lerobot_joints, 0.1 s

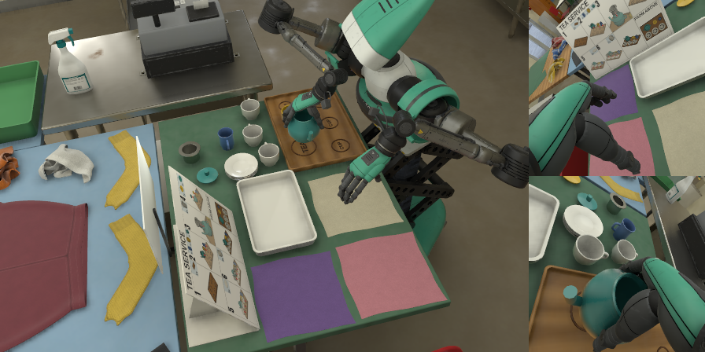R joints 136 28 -99 137 90 -104 140, 361 -67 114, -1 0 -100, 80 -60 -1, 96, tips 15 -14 122, 21 108 123, 4 107 125, -12 105 122, -28 100 105. L joints 98 103 -49 136 94 -82 35, 400 332 213, 0 1 -100, -100 0 0, 96, tips 15 12 123, 21 -106 124, 4 -106 125, -13 -107 122, -28 -104 102. Torso joints 144. Base. Camera 968 1095 1282, -24 -64 -73, -90 43 -7
{"right_j1.pos": 135.6, "right_j2.pos": 28.4, "right_j3.pos": -98.8, "right_j4.pos": 137.2, "right_j5.pos": 90.5, "right_j6.pos": -103.9, "right_j7.pos": 140.2, "right_grip.pos": 100, "right_thumb_x.pos": 15.1, "right_thumb_y.pos": -14.4, "right_thumb_z.pos": 122.0, "right_index_x.pos": 20.9, "right_index_y.pos": 107.7, "right_index_z.pos": 123.3, "right_middle_x.pos": 3.9, "right_middle_y.pos": 107.0, "right_middle_z.pos": 125.2, "right_ring_x.pos": -12.1, "right_ring_y.pos": 104.5, "right_ring_z.pos": 122.1, "right_little_x.pos": -27.9, "right_little_y.pos": 100.3, "right_little_z.pos": 104.5, "left_j1.pos": 97.8, "left_j2.pos": 103.0, "left_j3.pos": -48.9, "left_j4.pos": 135.5, "left_j5.pos": 94.3, "left_j6.pos": -81.8, "left_j7.pos": 35.4, "left_grip.pos": 100, "left_thumb_x.pos": 15.1, "left_thumb_y.pos": 12.0, "left_thumb_z.pos": 123.1, "left_index_x.pos": 21.1, "left_index_y.pos": -105.7, "left_index_z.pos": 124.2, "left_middle_x.pos": 4.0, "left_middle_y.pos": -106.3, "left_middle_z.pos": 125.3, "left_ring_x.pos": -12.5, "left_ring_y.pos": -106.9, "left_ring_z.pos": 121.6, "left_little_x.pos": -28.1, "left_little_y.pos": -104.4, "left_little_z.pos": 102.2, "t1.pos": 143.7, "forward.pos": 0.0, "left.pos": 0.0, "turn_left.pos": 0.0}

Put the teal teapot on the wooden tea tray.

{"right_j1.pos": 135.7, "right_j2.pos": 28.3, "right_j3.pos": -99.1, "right_j4.pos": 137.2, "right_j5.pos": 90.4, "right_j6.pos": -103.6, "right_j7.pos": 140.3, "right_grip.pos": 96, "right_thumb_x.pos": 12.2, "right_thumb_y.pos": 12.6, "right_thumb_z.pos": 126.0, "right_index_x.pos": 19.1, "right_index_y.pos": 86.5, "right_index_z.pos": 128.4, "right_middle_x.pos": 4.8, "right_middle_y.pos": 93.3, "right_middle_z.pos": 126.3, "right_ring_x.pos": -11.4, "right_ring_y.pos": 97.4, "right_ring_z.pos": 123.6, "right_little_x.pos": -27.9, "right_little_y.pos": 100.4, "right_little_z.pos": 104.5, "left_j1.pos": 97.8, "left_j2.pos": 103.1, "left_j3.pos": -49.0, "left_j4.pos": 135.6, "left_j5.pos": 94.3, "left_j6.pos": -81.7, "left_j7.pos": 35.4, "left_grip.pos": 100, "left_thumb_x.pos": 15.1, "left_thumb_y.pos": 12.0, "left_thumb_z.pos": 123.1, "left_index_x.pos": 21.1, "left_index_y.pos": -105.7, "left_index_z.pos": 124.2, "left_middle_x.pos": 4.0, "left_middle_y.pos": -106.2, "left_middle_z.pos": 125.3, "left_ring_x.pos": -12.5, "left_ring_y.pos": -106.9, "left_ring_z.pos": 121.6, "left_little_x.pos": -28.1, "left_little_y.pos": -104.4, "left_little_z.pos": 102.2, "t1.pos": 143.9, "forward.pos": 0.0, "left.pos": 0.0, "turn_left.pos": 0.0}
